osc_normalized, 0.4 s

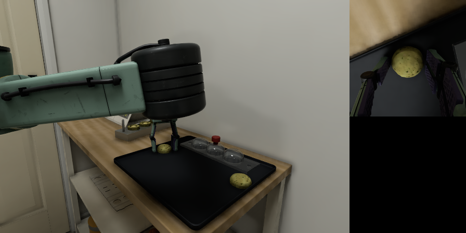R 663 32 23, 1 0 -100, 93 -37 1, 59. Base. Camera 298 -487 281, 60 76 -23, 78 -62 0

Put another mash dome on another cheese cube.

[0.000, 0.000, 0.022, 0.000, 0.000, 0.000, 0.17, 0.000, 0.000, 0.000]
